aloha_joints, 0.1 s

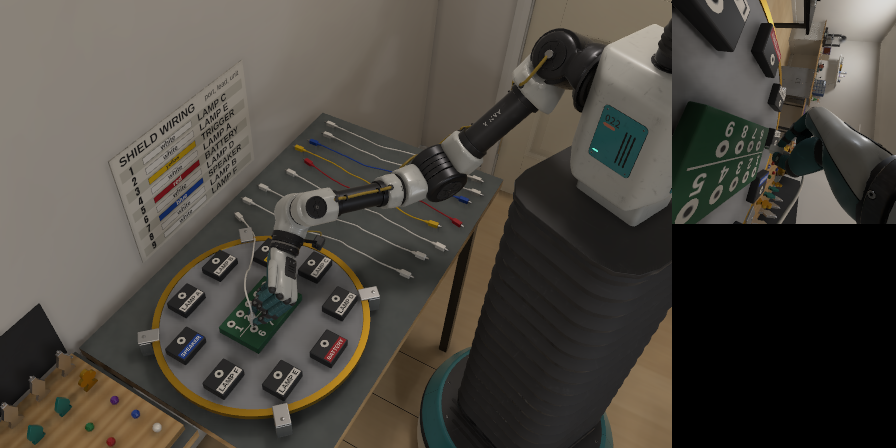R joints 30 17 71 60 -58 -118, 654 -277 104, 79 -8 -61, 10 99 0, 2, tips 17 34 124, 16 56 125, 7 45 63, -10 43 56, -22 42 51. Torso joints 433. Base. Camera 940 421 1142, -39 -57 -72, -82 57 0
[0.518, 0.305, 1.244, 1.051, -1.015, -2.053, 0.02, 0.017, 0.034, 0.124, 0.016, 0.056, 0.125, 0.007, 0.045, 0.063, -0.010, 0.043, 0.056, -0.022, 0.042, 0.051, 0.433, 0.000, 0.000, 0.000]

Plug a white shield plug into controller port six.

[0.513, 0.299, 1.228, 1.042, -1.001, -2.077, 0.00, 0.018, 0.045, 0.121, 0.018, 0.045, 0.121, 0.007, 0.045, 0.062, -0.011, 0.043, 0.055, -0.022, 0.042, 0.051, 0.433, 0.000, 0.000, 0.000]
